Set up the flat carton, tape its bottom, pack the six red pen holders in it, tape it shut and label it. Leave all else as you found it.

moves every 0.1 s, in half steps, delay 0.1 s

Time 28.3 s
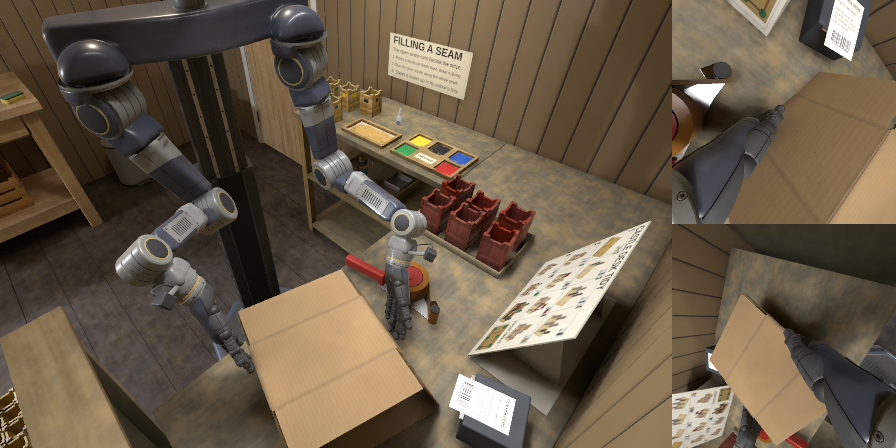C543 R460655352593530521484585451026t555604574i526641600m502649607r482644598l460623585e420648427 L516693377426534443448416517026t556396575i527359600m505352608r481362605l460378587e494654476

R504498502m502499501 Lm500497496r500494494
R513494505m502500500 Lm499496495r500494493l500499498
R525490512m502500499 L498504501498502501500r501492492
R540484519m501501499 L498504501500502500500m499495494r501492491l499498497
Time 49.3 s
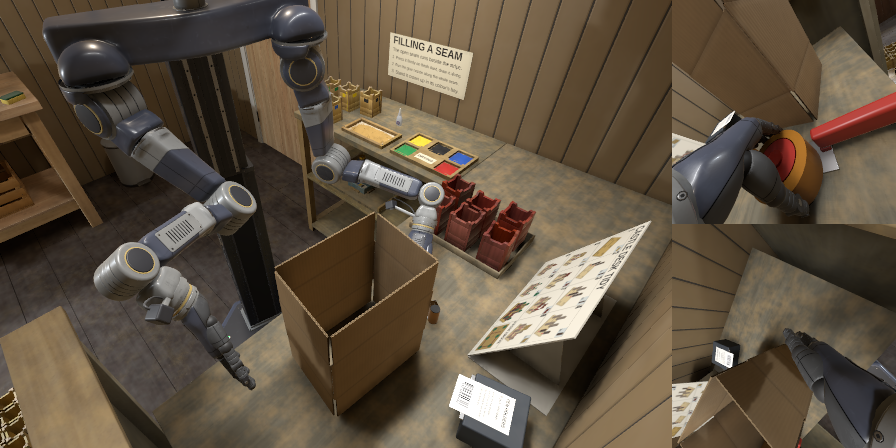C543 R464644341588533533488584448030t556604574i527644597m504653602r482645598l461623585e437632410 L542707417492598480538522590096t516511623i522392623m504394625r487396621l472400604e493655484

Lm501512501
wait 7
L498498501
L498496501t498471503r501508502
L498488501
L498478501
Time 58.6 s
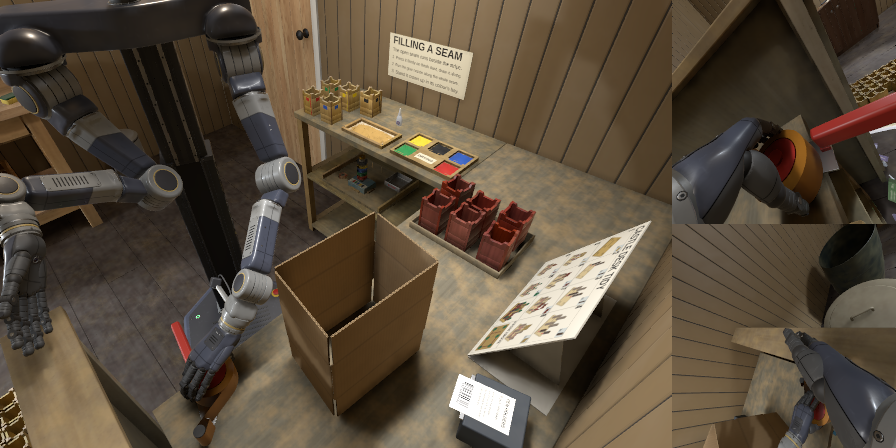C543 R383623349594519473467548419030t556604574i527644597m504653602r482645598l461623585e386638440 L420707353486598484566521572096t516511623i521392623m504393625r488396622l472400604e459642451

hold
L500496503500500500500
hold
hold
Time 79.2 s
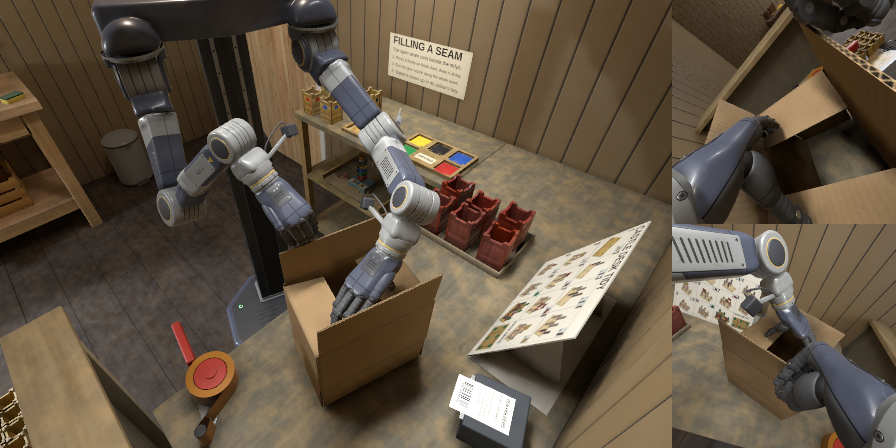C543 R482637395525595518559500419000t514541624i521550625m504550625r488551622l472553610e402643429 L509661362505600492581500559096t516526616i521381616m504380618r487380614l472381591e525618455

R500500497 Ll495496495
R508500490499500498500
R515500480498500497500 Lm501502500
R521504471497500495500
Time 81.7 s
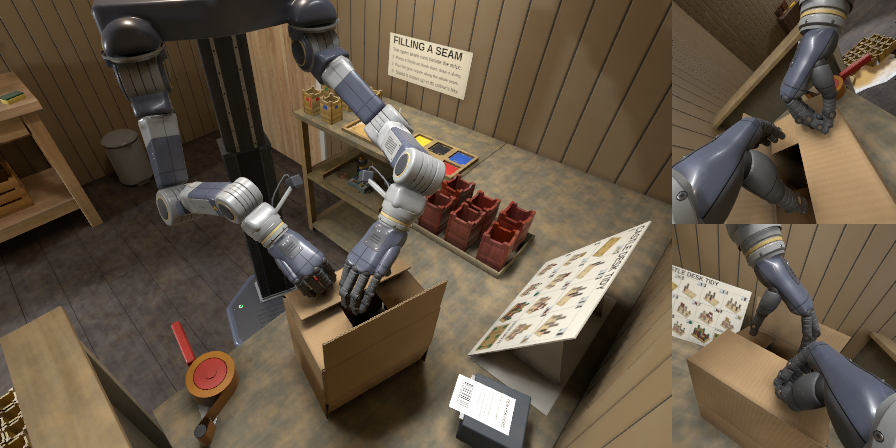C543 R491653374541591507558480421000t514541624i521550625m504549625r489546619l472553610e399647434 L510642364501600493572504569085t515504624i521405626m504403625r488402622l472402606e530613457

L514454500500458517500t500489500i500511500m500513500r500511500l500509503
R493516500 L514458500500456517500t500488500i500510500m500512500r500512500l500510502
L516464499500454517500t500490500i500505500m500505500r500505500l500507501
L517470496501454519500t500490500i500504500m500504500r500505500l500505500
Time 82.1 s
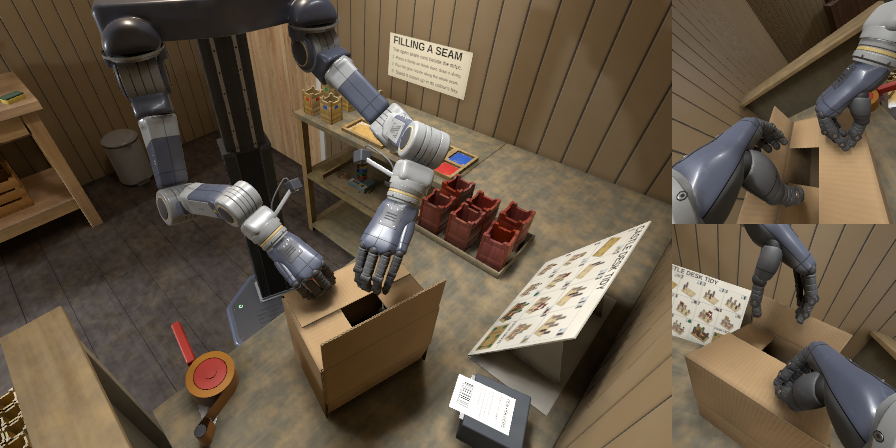C543 R490653373541591507558480421000t514541624i521550625m504549625r489546619l472553610e398647434 L513632363491599491545512588059t515493624i521419626m504419625r488417622l472414609e533615460

L518478495500456517500t500490499i500506499m500504499r500503500l500504500
R494516502 L520488493500456517500t500499500i500502500m500502500l500502500
L522494490500454517500t500497500i500502500m500502500
L522496490500456517500t500501500i500498500m500499500
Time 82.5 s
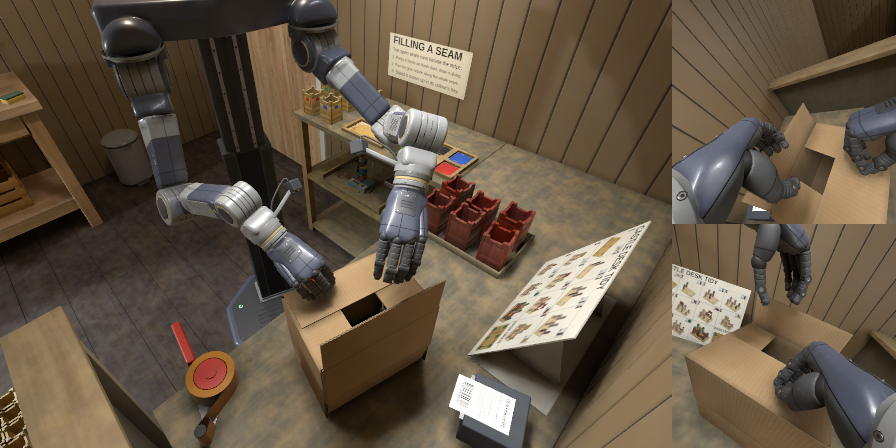C543 R490654373541591507558480421000t514541624i521550625m504549625r489546619l472553610e398647434 L518628362481597486511516598048t515485624i521423625m504422625r488421622l473419609e533618463

L522498490498456518500t500499500e501510509
R494516499 L522500490500454517500l500501500
L519500489500456517500
L519502489500456517500
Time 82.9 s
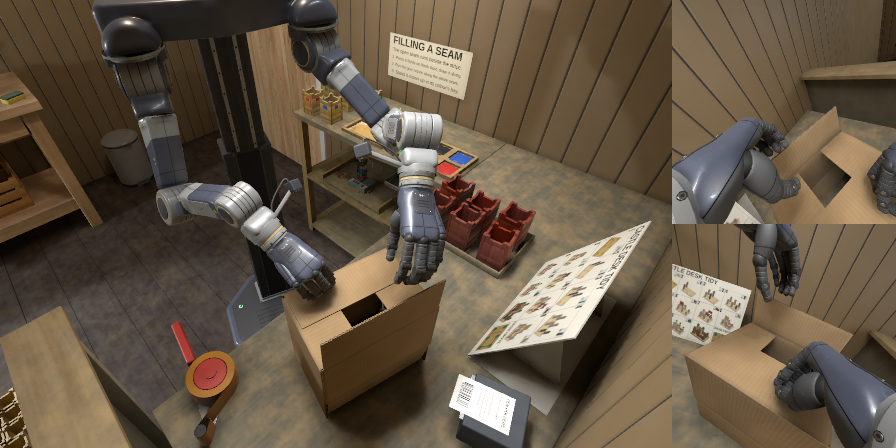C543 R490654373541591507558480421000t514541624i521550625m504549625r489546619l472553610e398647434 L523627359474594478475516596048t515485624i521422625m504421625r488421622l473419609e533621465

R493518500 L518508490500458517500
L514516492500464514500
L506530501500472510500
R494518502503500500500 L495542511499482506500
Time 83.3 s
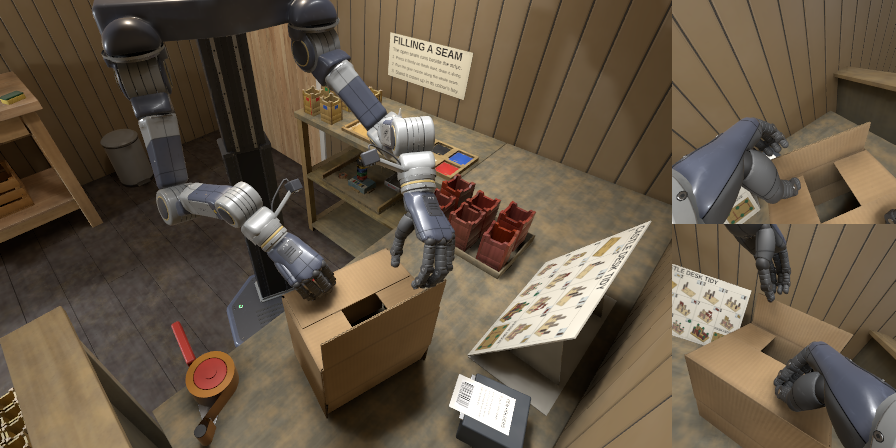C543 R490654373541591507558480421000t514541624i521550625m504549625r489546619l472553610e398647434 L527630357471591469447511584048t515485624i521422625m504421625r488421622l473419609e530625465

L485542520500490503500
L474544536
L467550543r498504501
L462554544r498506501e488536535
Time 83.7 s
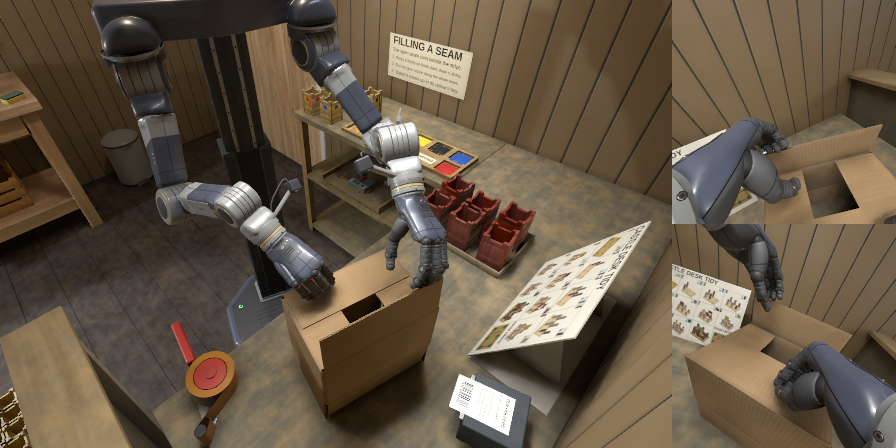C543 R490654374542591506558479421000t514541624i521550625m504550625r488548620l472553610e398647434 L524633363474589463441515579048t515485624i521422625m504421625r490416620l473419609e527632471

L463562541r498507502
R499520498 L462564536r498506502
L472546529r499501501
R493516505 L476540529r499499500
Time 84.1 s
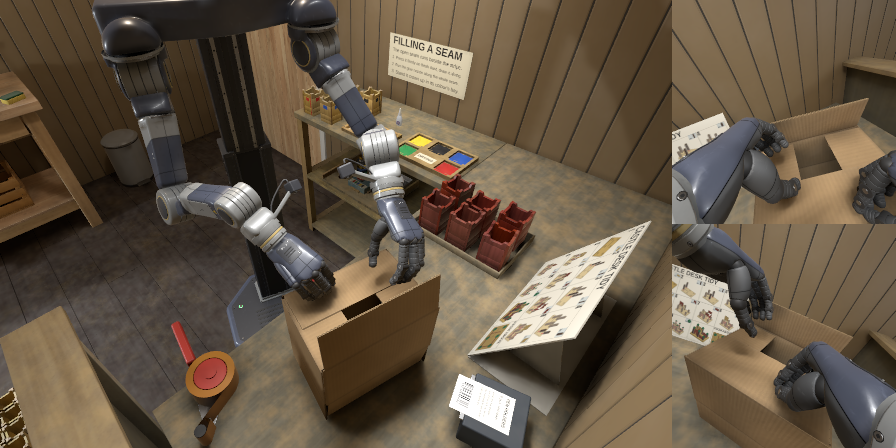C543 R491654373542591507558479421000t514541624i521550625m504549625r489545618l472553610e398647434 L517644371472590466441511580049t515485624i521422625m504421625r488423622l473419609e523640480

R492514506 L481542525r500498500
R492510503 L486542515
R496508501 L493534507
R496506501 L497524502
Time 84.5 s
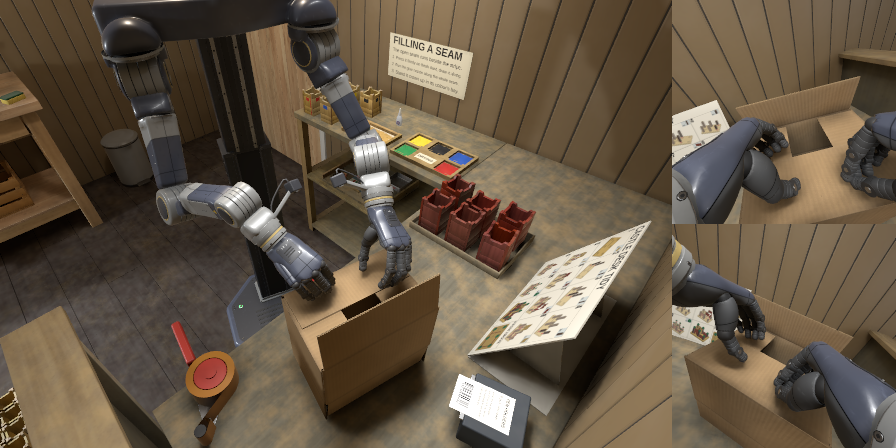C543 R490654373541591507558480421000t514541624i521550625m504550625r489546619l472553610e398647434 L514653376471590467441511580049t515485624i521422625m504421625r487422622l473419609e518645485

R496504501 L498512501
hold
hold
Lt498501500
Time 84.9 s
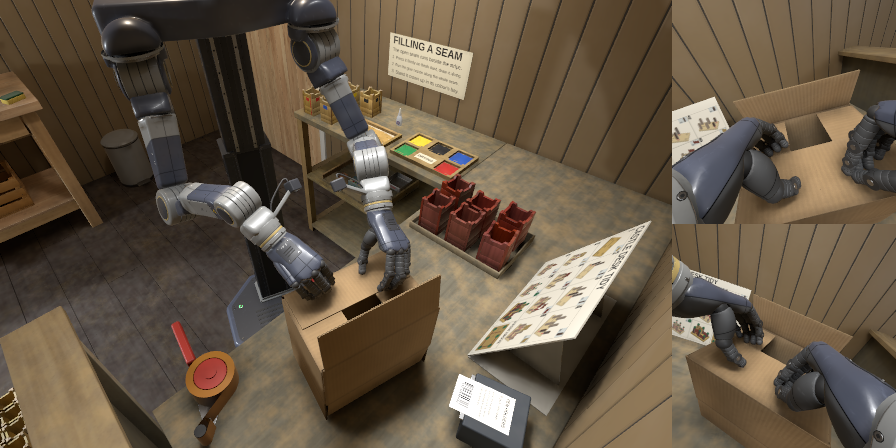C543 R490654373541591507558480421000t514541624i521550625m504550625r488548620l472553610e398647434 L514654376471590467441510580047t517484624i521422625m504421625r488422622l473419609e518645486

Lt497502500
R497506500500502500500 L497500500
R498506497500506500500 L496482501
R498506494501510502500 L496456501499502498500e519482485
R497508492501516502500 L497430500499506498500
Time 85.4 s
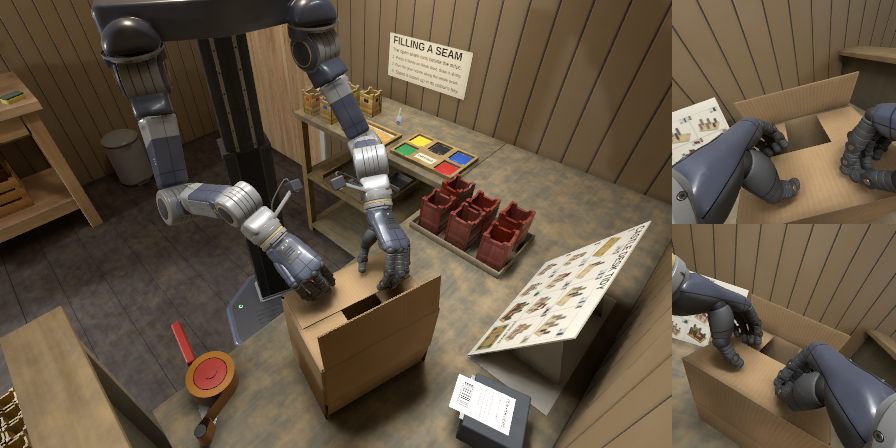C543 R490654372541591505554480419000t514541624i521550625m504550625r489546619l472553610e399647434 L513650376471590467442510581049t514485624i521422625m504421625r488422622l473419609e520644484

R497508492502516499500 L498428494499514496500t501500500
R498510494502512499500 L497440485499524491500
R498510494501508502500 L497456478499534488500
R497510495 L497470471500540486500
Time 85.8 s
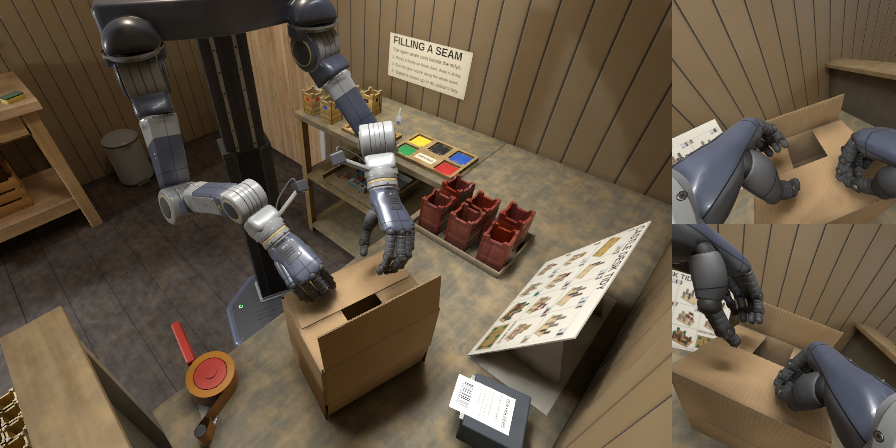C543 R491654371542591502547480414000t514541624i521550625m504550625r489545619l472553610e400647435 L513637373471592472457514589049t515485624i521422625m504421625r488422622l473419609e527636477

R496510498 L497478468499544484500
R496510501 L497480468499546484500
L498482470499546484500
R496510501502500499500 L497482468499546484500
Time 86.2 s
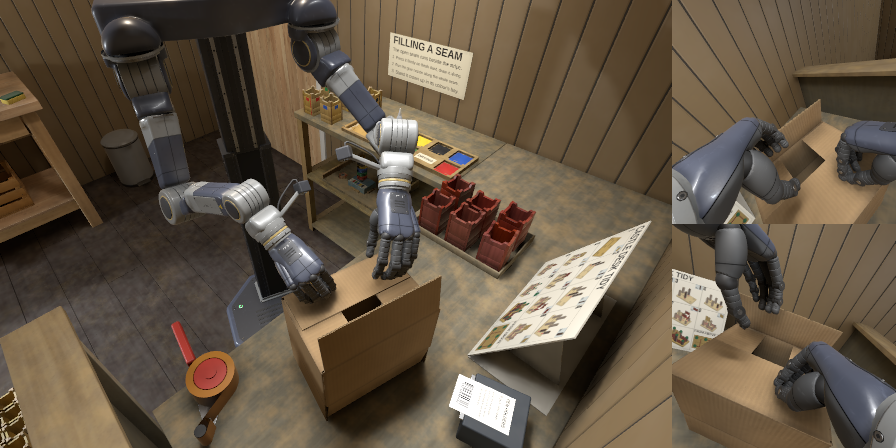C543 R491654370541591501546480414000t514541624i521550625m504550625r489545619l472553610e400647435 L514633367474595481492517598049t515485624i521422625m504421625r488422622l473419609e532626470

R496512501 L495482469499546484500
L495484469499546484500
L498484470500540486500
L499486471499532488500
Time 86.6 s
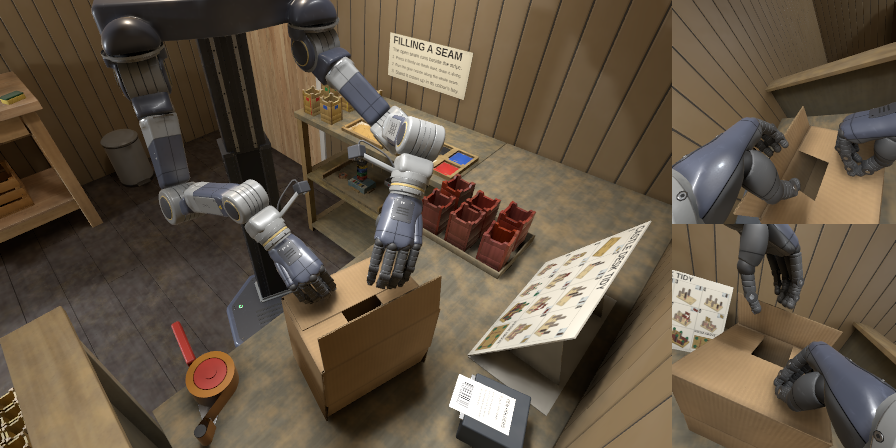C543 R491654370542591501546480414000t514541624i521550625m504550625r489545619l472553610e400647435 L514629360480597489526516595049t515485624i521422625m504421625r488422622l473419609e533615460

R496512501 L504488475499514496500
L512492479500492503500
L517496483500474510500e506496501
R497514502 L520498486500462514500
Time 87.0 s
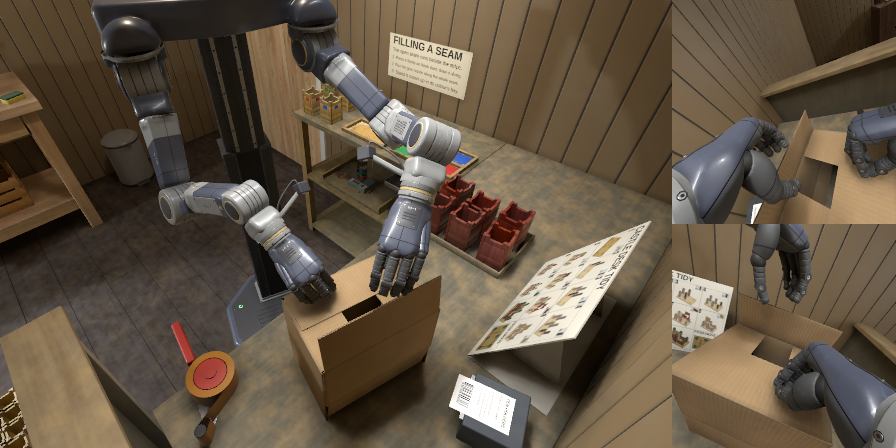C543 R491654370542591501546480414000t514541624i521550625m504550625r489545618l472553610e400647435 L516628355479597489524516596049t515485624i521422625m504421625r488422622l473419609e532611457

L522498487503456518500
L521498485503454518500
L521500485503454518500
R494516502 L520502486503454518500
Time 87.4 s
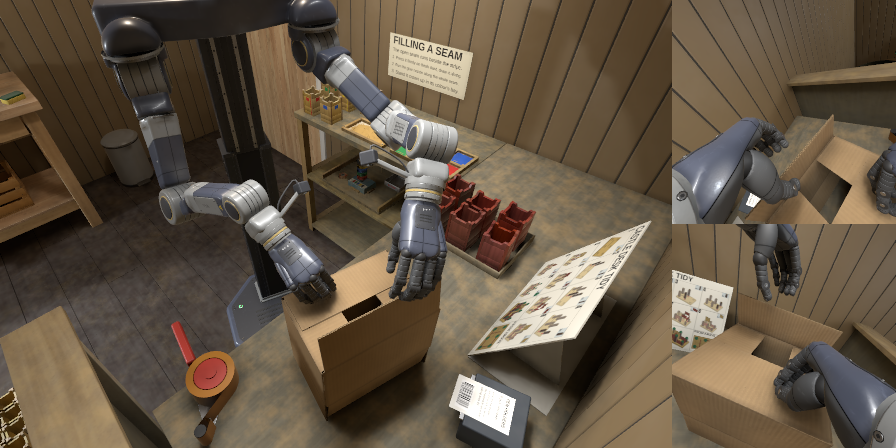C543 R491654370542591501546480414000t514541624i521550625m504549625r489545618l472553610e400647435 L521627351471594482489515598049t515485624i521422625m504421625r488422622l473419609e532613459

L518506487501456516500
L515512490500460514500
L510526498501468512500
R496518501 L500540507501478509500
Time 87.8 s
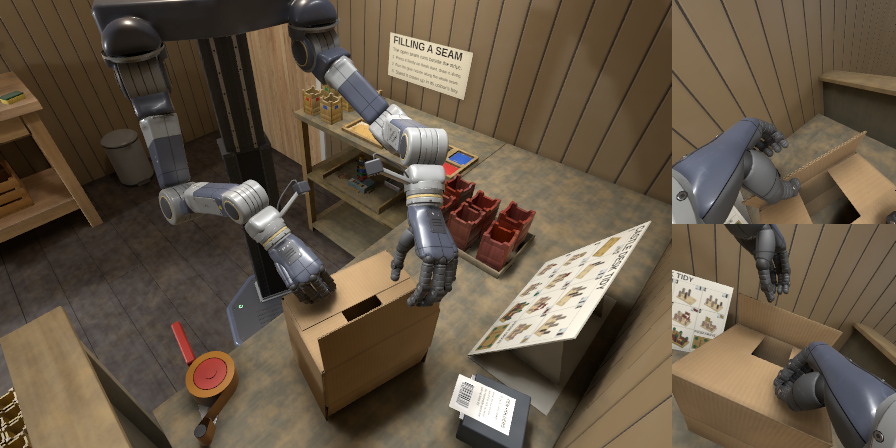C543 R491654370542591501546479414000t514541624i521550625m504549625r489545618l472553610e400647435 L525630349467591473459512590049t515485624i521422625m504421625r488422622l473419609e531617460

L490544521501488504500
L482534534e503534532
L477526543500498500500
L473522548
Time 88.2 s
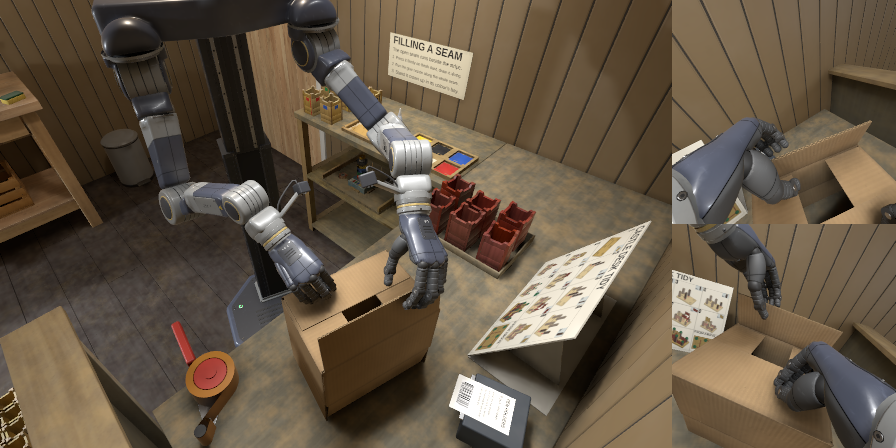C543 R491654370542591501546479414000t514541624i521550625m504549625r489545618l472553610e400647435 L522638356467590471453511588049t515485624i521422625m504421625r488422622l473419609e531625467

L473524548
L473532546
R496516501 L476542539m499502500
L480554534m499503501
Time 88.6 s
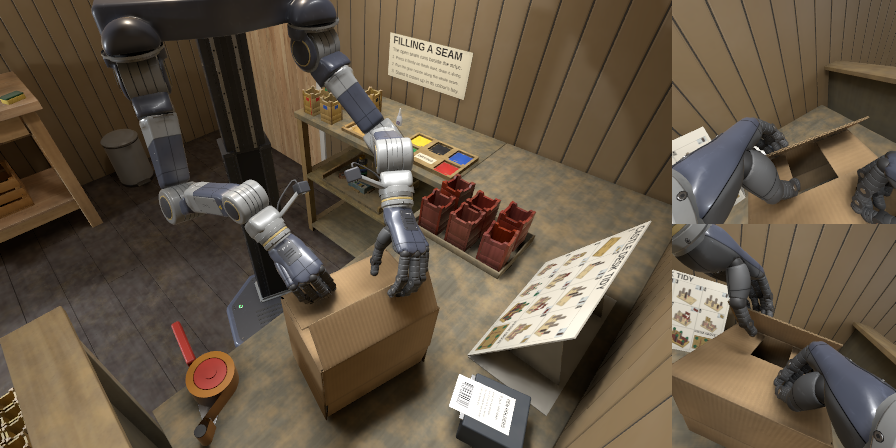C543 R490654370542591501546479414000t514541624i521550625m504548624r489544618l472553610e400647435 L517643365467590470453512587050t515485624i521422625m504420625r488418622l473419609e529633475

R497514500 L484558526r499504500
R497510500 L487556516
R497506500 L491548509r499504500
R497504500 L495534503r499505500
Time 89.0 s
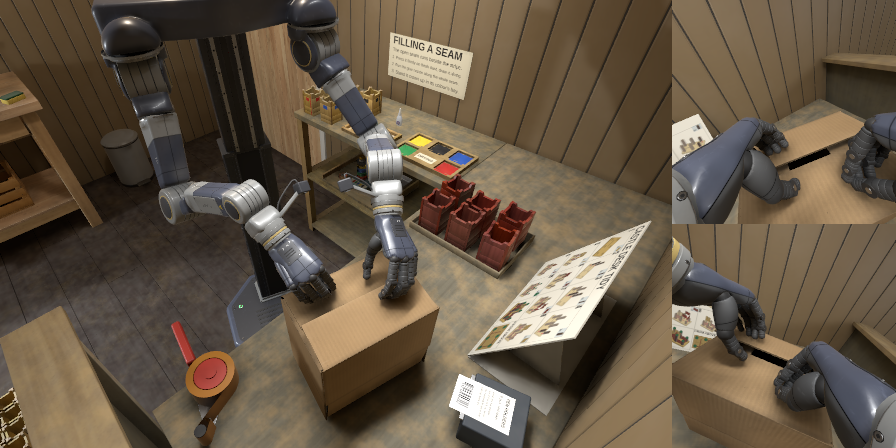C543 R490654370542591501546480414000t514541624i521550625m504549625r489544618l472553610e400647435 L515653369468590470453512587048t515485624i521422625m504423626r488419622l473419609e525639481

L497522502m500499499
R497504502 L497514502
R497504502 Lt500499500
Lr500505500
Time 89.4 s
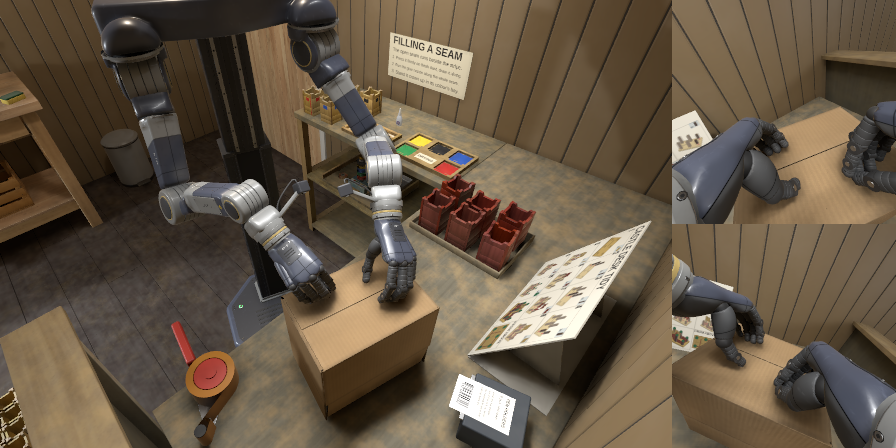C543 R490654370542591502546480414000t514541624i521550625m504549625r489546619l472553610e400647435 L515654369467590470453512588048t515485624i521422625m504422625r488420622l473419609e525640481

hold
R498500501t501499501i500502501m500505501r498510504l499504501 Lr500506499
R498494501t500479504i500523504m499523504r497525507l496519502e496496491 Lt499499501
R496486501t500457502i503542502m499543503r496541505l497539498
R490478500500502500500t501455499i499548498m500543500r500543500l499540495 Lr499504500
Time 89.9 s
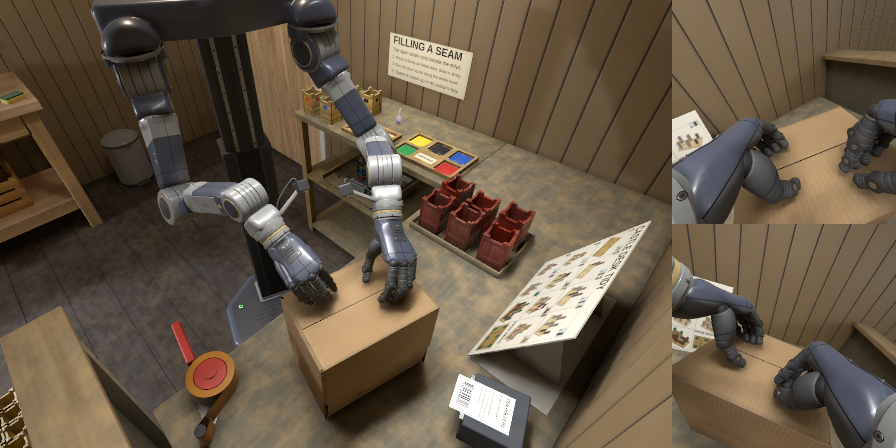C543 R490652370542591502546481414032t514523628i522570629m503571629r486569626l469571612e400647434 L515654369467590471453512588049t515485625i521422625m503422625r488422621l473419609e525640481

R475482503500508503500t501467496r502530498l502526494
R455496505500516503500m501516497l502513495
R434516507501522504500t500493498m500509498r501510497l502508496
R417532507500528507500 Lr499503501
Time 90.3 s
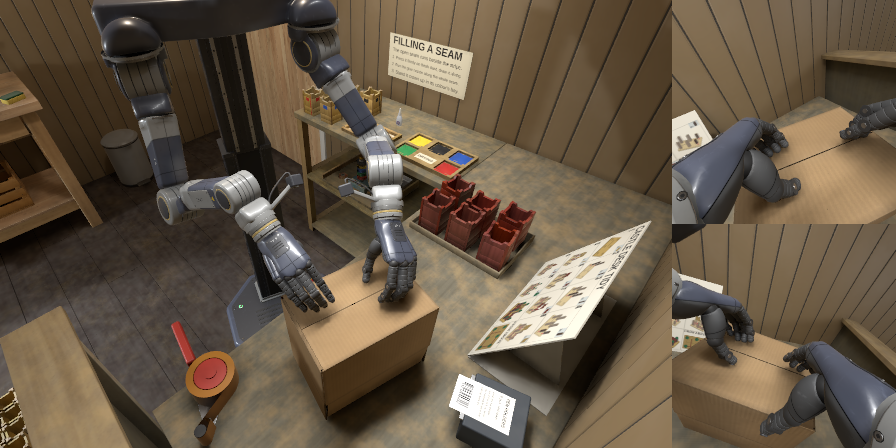C543 R481652371539592497537481409096t515491624i521602626m504602626r487600623l471600605e397649438 L515654369467590471453511588049t515485625i521422625m503422625r488422621l473419609e525639481

R405542508501532509500m500502499r500505498 Lt499499499r499502501
R401548508501532509500
R401550508500532510500
R400550507500534510500
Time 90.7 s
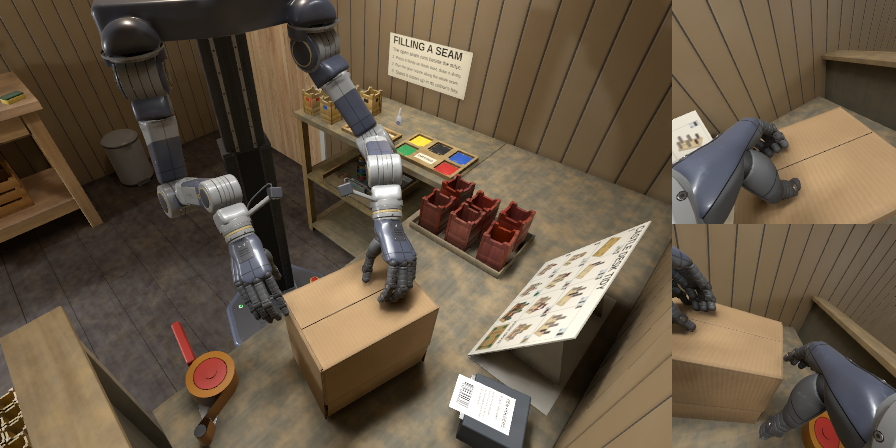C543 R462660372533594490518483403096t515490623i521602625m504604625r487605621l472603603e392654449 L514654369467590470453512588049t515485624i521422625m503422625r487423622l473419609e525640481

R400550507501534509500 Lt499498500r499501500
R401550508501534509500
R401550508500534510500
R400550507500534510500 Lr500501500
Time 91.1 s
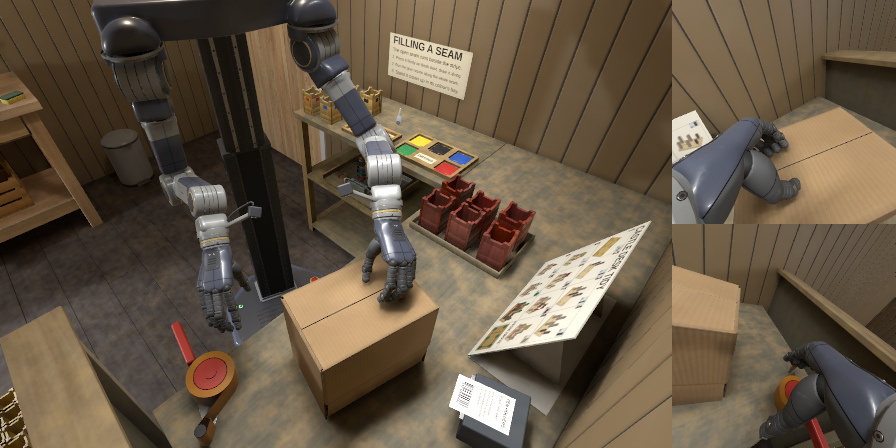C543 R437673373522596482490483402096t515490623i521602625m504604625r487605621l472603603e386656469 L514654369467590470453512588048t515485624i521422625m503422625r487422621l473419609e525640481

R400548507500534510500 Lr500501500
R401548508500534510500
R404548506501532509500 Lr499500501
R411546506500530507500
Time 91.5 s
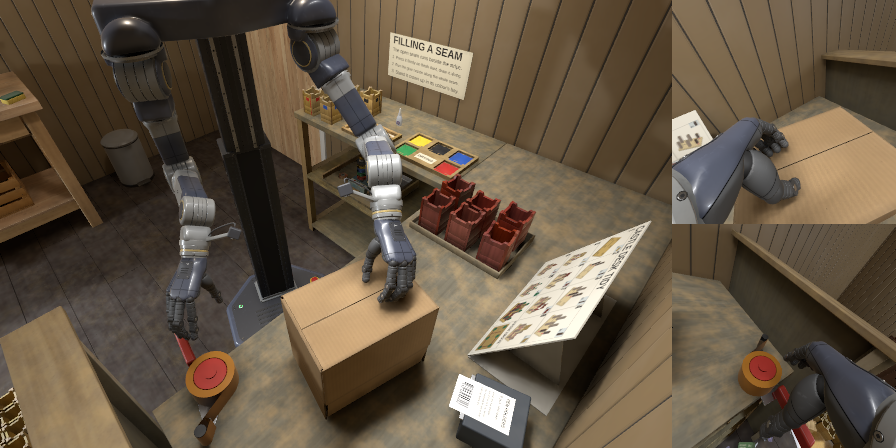C543 R415684374510597478467482407096t515490623i521602625m504604625r487605621l472603603e385656480 L514654370467590471453512588048t515485624i521422625m503422625r487422621l473419609e525640481

R426538506500526507500
R445526505499518506500
R468516503500510503500
R486508500501506502500
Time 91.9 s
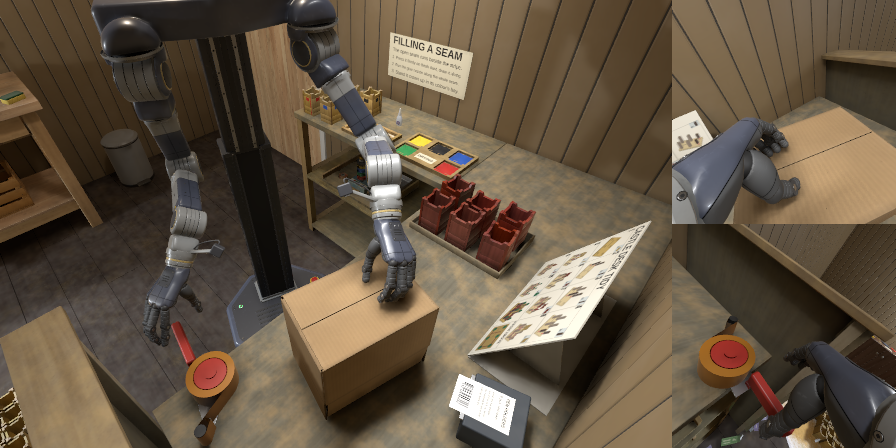C543 R402690375503597477454481413096t515490623i521602625m504604625r487605621l472603603e385655484 L514654370467590470453512587048t515485624i521422625m503422625r487422622l473419609e525640481

hold
R502498499 Lt499499501
hold
Rt514499500 Lr500499500
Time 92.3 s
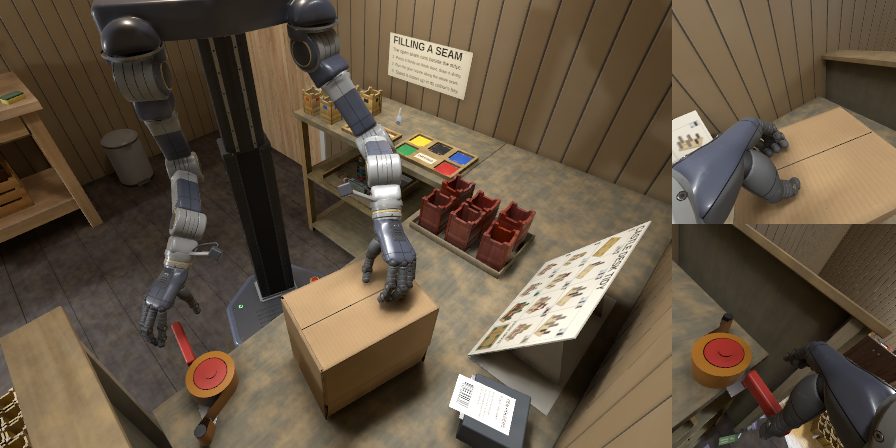C543 R401690375503597477454481414096t515490623i521602625m504604625r487605621l472603603e385655483 L514654369467590470453512587048t515484625i521422625m503422625r487422622l473419609e525640481

hold
Rt514499499
Rt514499498
Rt512499498 Lr500500501
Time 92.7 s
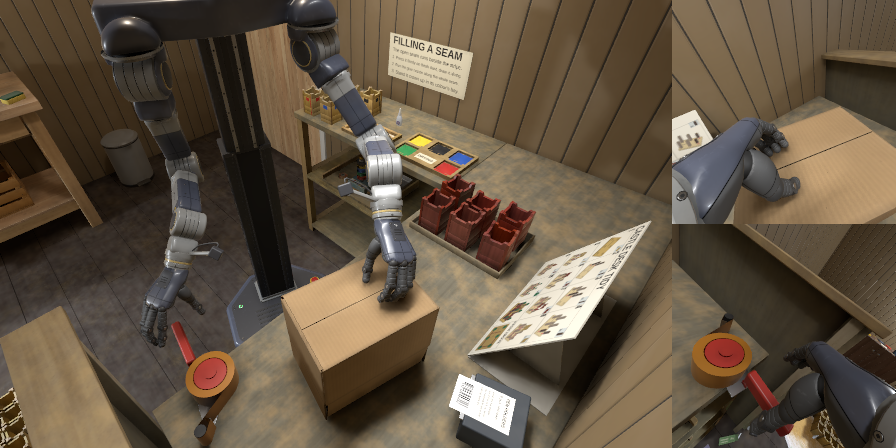C543 R402690375503597477454481414096t532488623i521602625m504604625r487605621l472603603e385655483 L514654370467590471453511588047t515484625i521422625m503422625r488421621l473419609e525639481

Rt508500499 Lt499500499
Rt508500498
Rt509500498 Lt499500499
Rt510500498
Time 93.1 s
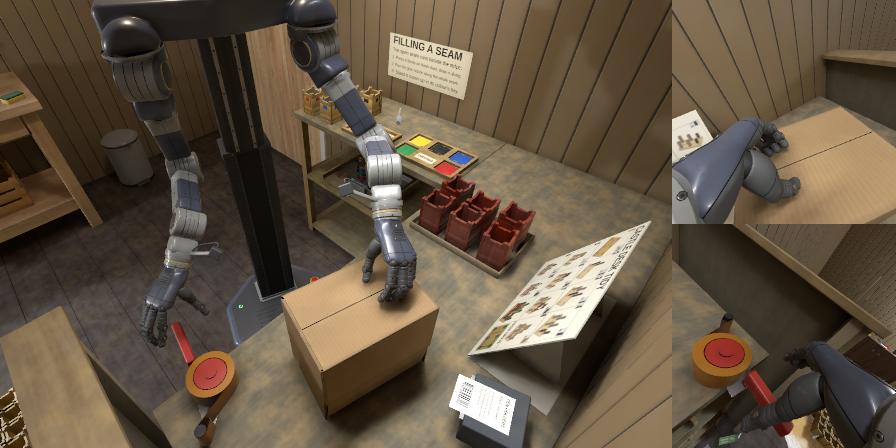C543 R402690375503597477454481414096t543488621i521602625m504604625r487605621l472603603e385655483 L515654370467590471453512587048t515484624i521422625m503422625r488421622l473419609e525639481

Rt507500498 Lt499500500
Rt511501496
Rt512501496 Lr499499500
Rt508501497 Lt498500500
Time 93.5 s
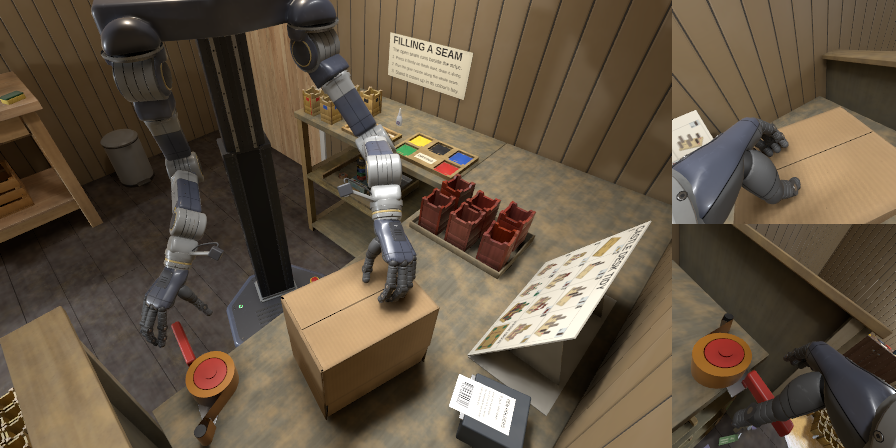C543 R402690375503597477454481414096t557488616i521602625m504604625r487605621l472603603e385655483 L515654370468590470453512587048t515484624i521422625m503422625r488421622l473419609e525640481

R498510501t506501498
R497526500t509501496 Lr499499501
R495544496t507501497
R495558493t509501496
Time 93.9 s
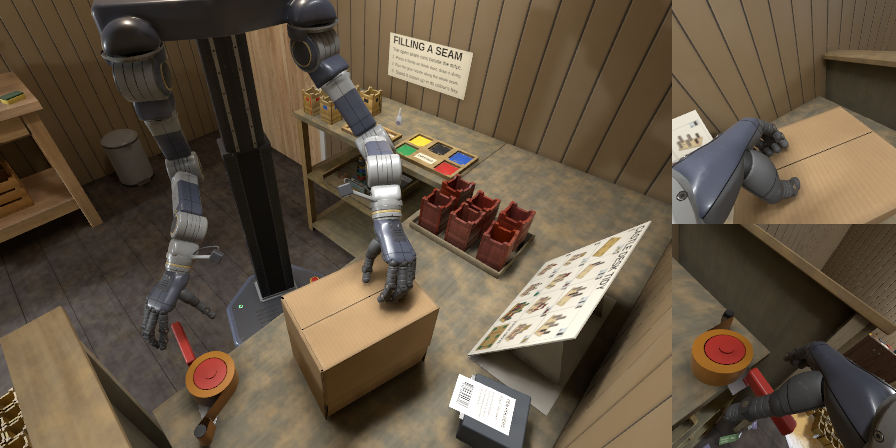C543 R401695374503597477454481414096t568489612i521602625m504604625r487605621l472603603e385655484 L514654369467590470453512587048t515484624i521422625m503422625r487421621l473419609e525640481

R495564493t509502495
R494560495t509502495 Lt499501501
R494552495t508502495
R494544492
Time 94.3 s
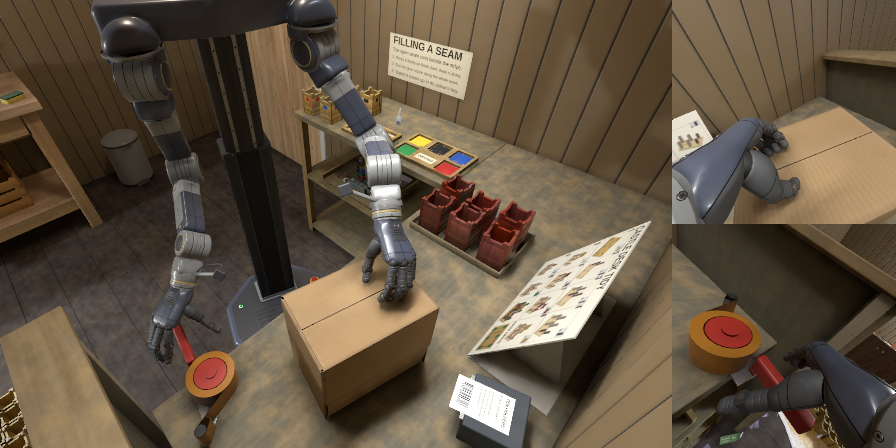C543 R400707373503597477454481413096t577491608i521602625m504604625r487605621l472603603e386655483 L514654369467590470453512587048t515484624i521422625m503422625r487421622l473419609e525640481

R494540492
R494540495
R494538495
R494534495
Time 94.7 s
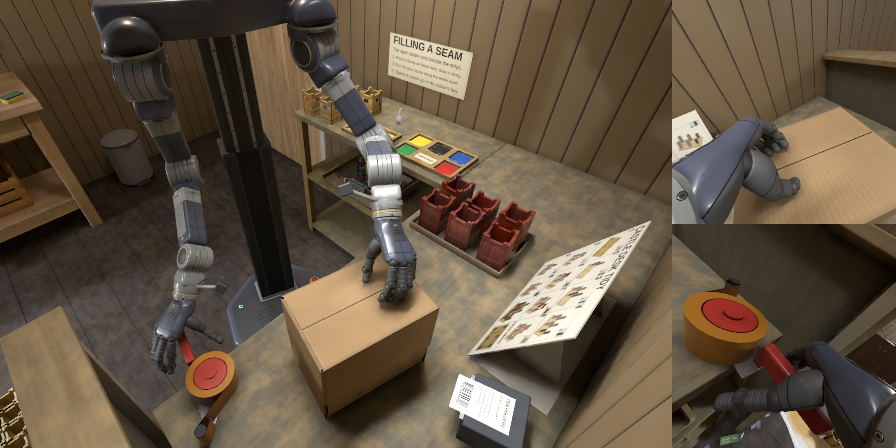C543 R399718371503597477454481413096t580492605i521602625m504604625r487605621l472603603e386656479 L514654370467590471453512587048t515484625i521422625m503422625r487421622l473419609e525640481

R497528495 Lt499502500
R498522497
R499512498
hold
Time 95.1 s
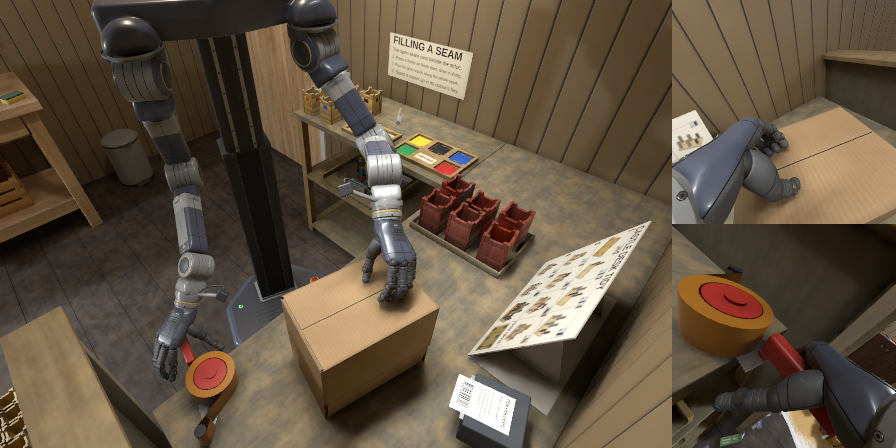C543 R398722370503597477454481414096t580492605i521602625m504604625r487605621l472603603e386656478 L514654369467590471453512587048t515484625i521422625m503422625r487422622l473419609e525640481

R498500501 Lt499502499
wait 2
Lr499498501
Ri501504499m500487501r500491501l500492504
Ri501491503r499487502l497489506
